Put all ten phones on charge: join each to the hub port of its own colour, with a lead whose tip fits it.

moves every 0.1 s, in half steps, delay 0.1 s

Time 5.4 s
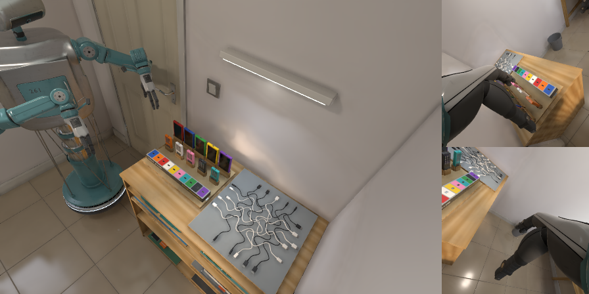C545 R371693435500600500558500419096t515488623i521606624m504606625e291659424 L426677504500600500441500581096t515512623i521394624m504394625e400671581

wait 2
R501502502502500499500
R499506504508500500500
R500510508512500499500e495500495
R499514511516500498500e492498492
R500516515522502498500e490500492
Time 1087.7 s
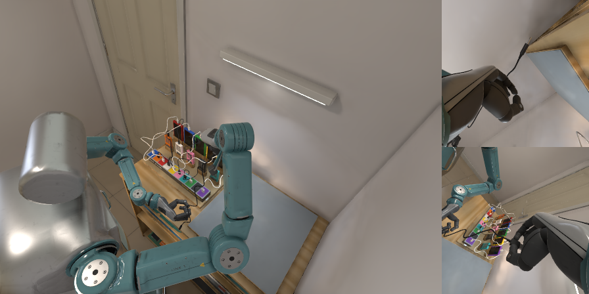C545 R511632379524593527433496574004t517533607i520559609m506545562e521644309 L491722380592506538462500592000t517462606i519444607m506457574e396698440

R496478505501484492500m500500501e495470502 L506508492
R497482503502486494500e496480498 L503508493501502498500
R498486504502490496500 L502508494503502499500
R498488504502492496500 L502504494
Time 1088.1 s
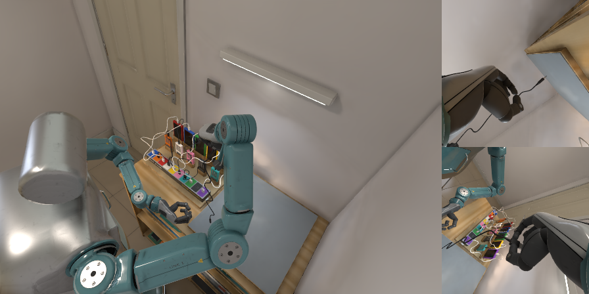C545 R511627380525592531425499566004t517533607i522558609m506546563e520639310 L492724378593504537463500593000t517462607i519444607m506457574e397700438

R497492503 L502502496
R499494502501496498500 L501502498
hold
hold
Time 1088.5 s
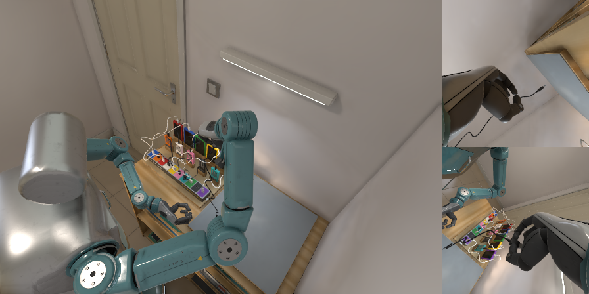C545 R510626381526591532422500563004t517533607i522558609m506546563e519637311 L492725377593504537463500593000t517462607i519444607m506457574e397700437

L500500500501500498500
hold
hold
Rt502508496
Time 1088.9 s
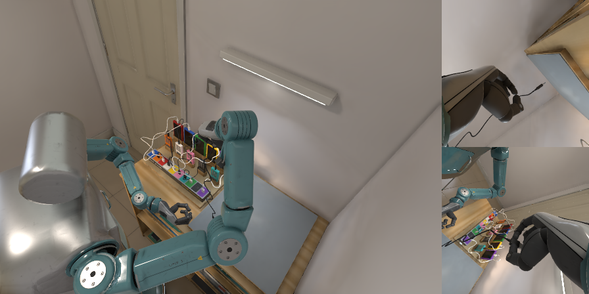C545 R510626381526591532422500563004t517533607i522558609m506546563e519637311 L492725377593503537463500593000t517462607i519444607m506457574e397701437

hold
hold
hold
hold
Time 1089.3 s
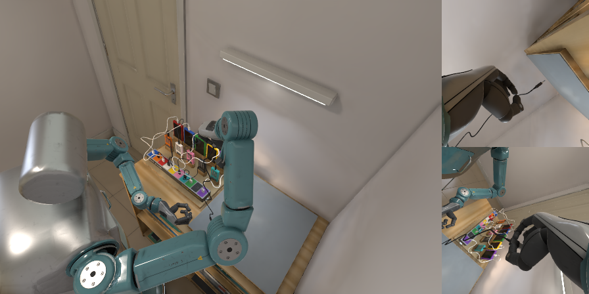C545 R510626381526591532422500563004t518533607i522558608m506546563e519637311 L492725377593503537463500593000t517462607i519444607m506457574e397701437

hold
hold
hold
hold
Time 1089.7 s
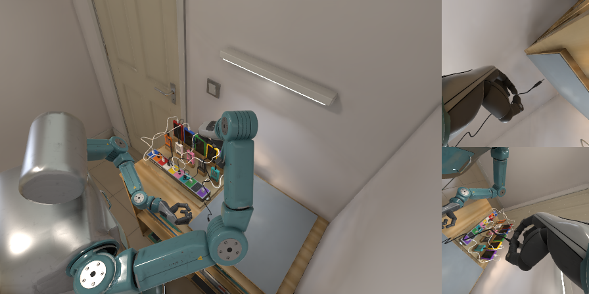C545 R511626381526591532422500563004t518533607i522558608m506546563e519637311 L492725377593503537463500593000t517462607i519444607m506457574e397701437

hold
hold
hold
hold
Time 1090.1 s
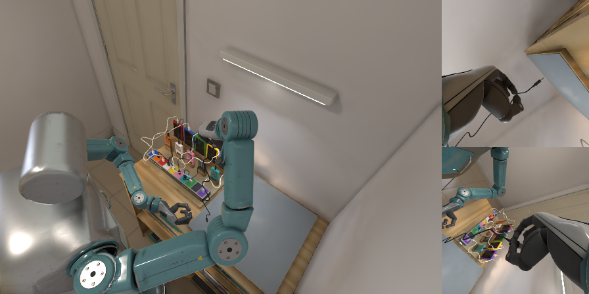C545 R511626381526591532422500563004t518533607i522558608m506546563e519637311 L492725377593503537463500593000t517462607i519444607m506457574e397701437

hold
hold
Rt502509495
hold
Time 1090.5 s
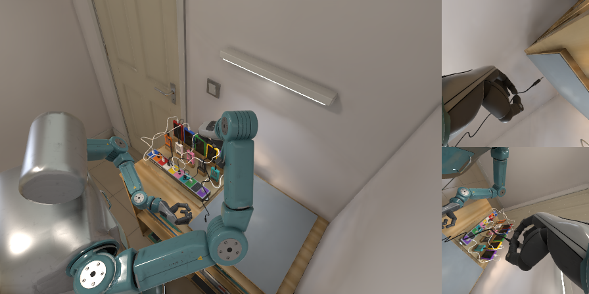C545 R511626381526591532422500563004t518533607i522558608m506546563e519637311 L492725377593503537463500593000t517462607i519444607m506457574e397701437

hold
hold
hold
hold
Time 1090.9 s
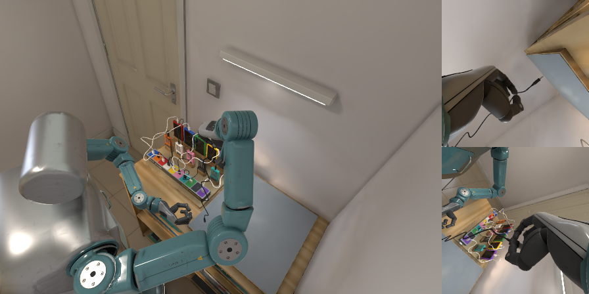C545 R511626381526591532422500563004t519533607i522558608m506546563e519637311 L492725377593503537463500593000t517462607i519444607m506457574e397701437

hold
hold
hold
hold
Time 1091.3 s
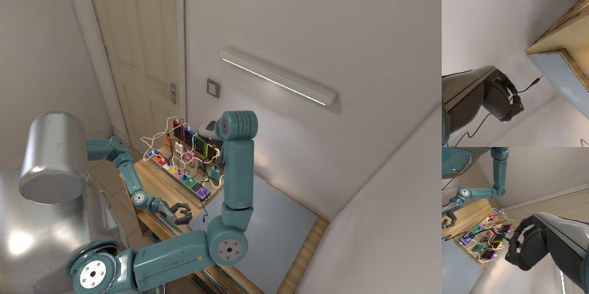C545 R510626381526591532422500563004t519533607i522558608m506546563e519637311 L492725377593503537463500593000t517462607i519444607m506457574e397701437

hold
hold
hold
Rt502509496
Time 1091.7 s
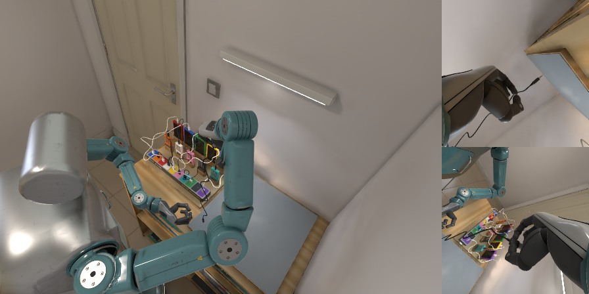C545 R510626381526591532422500563004t519533607i522558608m506546563e519637311 L492725377593503537463500593000t517462607i519444607m506457574e397701437

hold
hold
hold
hold
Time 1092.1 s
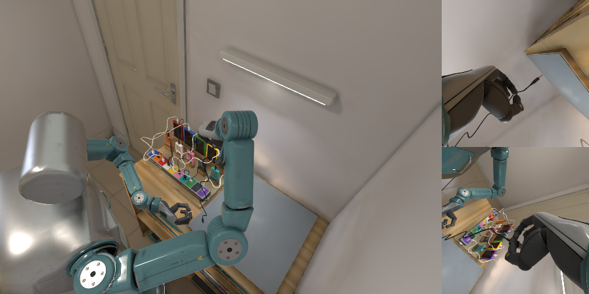C545 R511626381526591532422500563004t519532607i522558608m506546563e519637311 L492725377593503537463500593000t517462607i519444607m506457574e397701437

hold
hold
hold
hold
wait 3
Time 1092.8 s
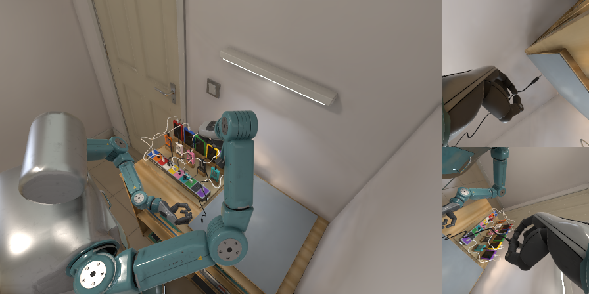C545 R511626381526591532422500563004t519532607i522558608m506546563e519637311 L492725377593503537463500593000t517462607i519444607m506457574e397701437

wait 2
R500504500t503509495 L503502499498502504500t500506500i499494501
R502508501 L503504499497502507500t500511501i498488500
R503516503 L505506498496504514500t499512500i498488500
R503520503 L506508496494506519500t500508500
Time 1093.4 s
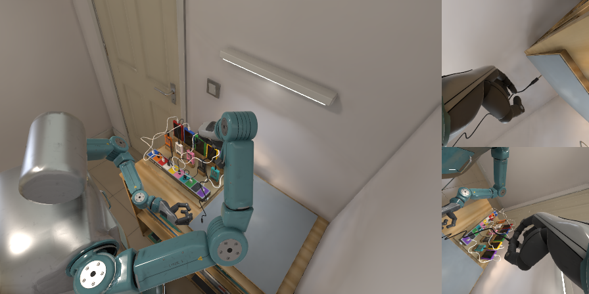C545 R511627381526591532422500563005t520532607i522558608m506546563e520639311 L493726377593507536464500593009t517470607i518436608m506457574e398699438

R503524503 L510510496493506527500
R501524503 L512514496491506531500
R501520503 L513514495491508533500
R501514503 L512514496491508533500
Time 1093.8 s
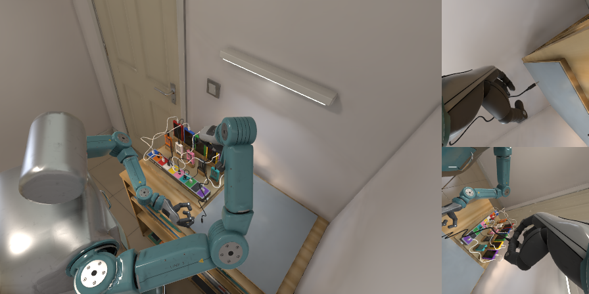C545 R511631382526591532422500563005t520532607i522558608m506546563e520641310 L495728376592524531468498595016t517475607i517431608m506457574e403694440

R499510502 L512514496491508533500
R500510500 L513514495490508535500
R500508500 L515514495490508535500
R500506500 L515514495491508533500
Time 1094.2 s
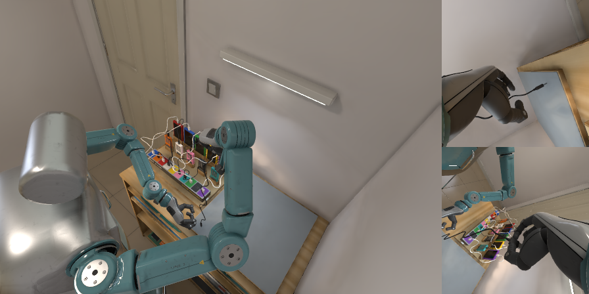C545 R511634382526591532422500563005t521532607i522558608m506546563e521643310 L497732375585547523475498597017t517475607i517431608m506457574e411682441

R500506500 L514516497491508533500
R500508500 L512516496491508533500
R500508500 L512512496492508529500
L512510498494506526500
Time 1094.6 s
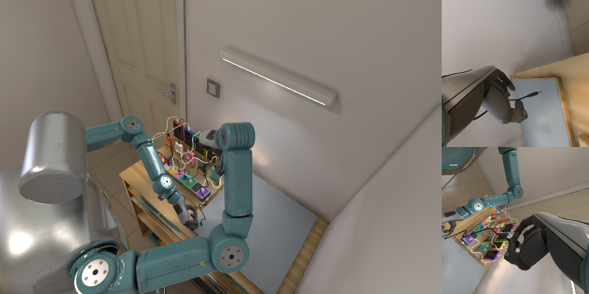C545 R511635382526591532422500563005t521532607i522558608m506546563e521645309 L500736374572568515481499598017t517475607i517431608m506457574e421668439

R500502500 L507506499497504518500
R500502500 L505504498497502512500
hold
hold
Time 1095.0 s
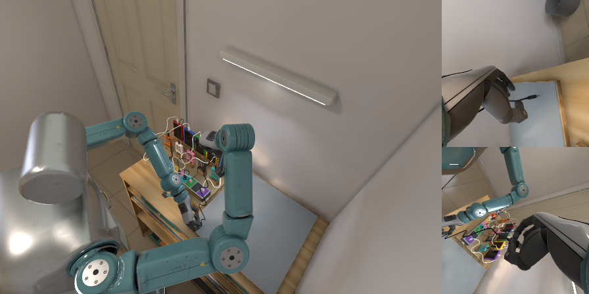C545 R511636382526591532422500563005t521532607i522558608m506546563e521645309 L501738373562577510484500599017t517475607i517431608m506457574e428658434

hold
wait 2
L500502500502498496500t499499500i500501500
L498506499504494491500t500493498i501506498m500500499
L497510497507490483500t500498500i500502500m500499500
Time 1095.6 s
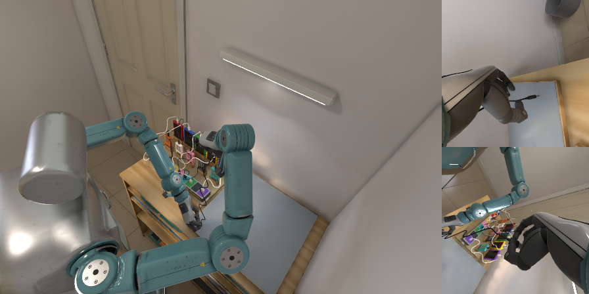C545 R511636382526591532422500563005t521532607i522558608m506546563e521645309 L501739373563577510483500599016t517475607i517431608m506457574e428659434

L497514497509484478500t501495498i501505498m500500499e470576514
L499516497511482474500t501488495i502511495m500500497
L499516497512480472500t500502500i500501500m500500501
L499518497512480470500t500504502i499496502
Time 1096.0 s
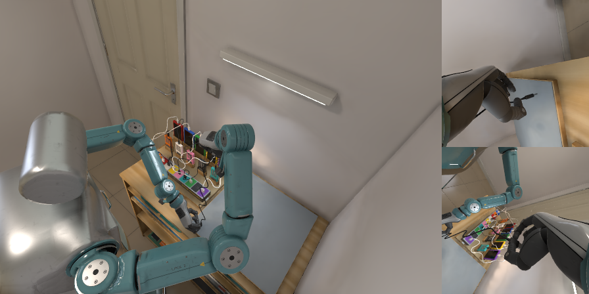C545 R511636382526591532422500563005t521532607i522558608m506546563e521645309 L501741373573564524472497596002t518465603i519440604m506457572e421678436

L499518497512480470500i499494503
L499518497512480470500
L499518497512480470500
L501516498512480472500
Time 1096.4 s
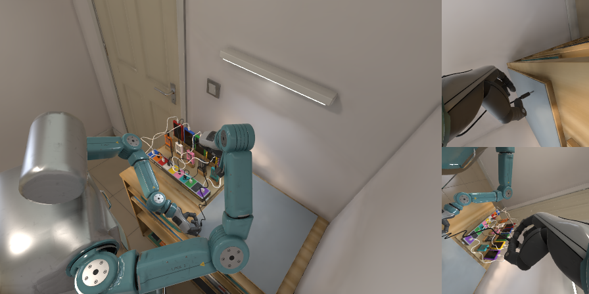C545 R511636382526591532422500563005t521532607i522558608m506546563e521645309 L501744373579548538458496591011t518471606i518435607m506456574e416692432

L504514500508482475500
L509514504508488482500
L513512505505494489500
L514506508502498494500
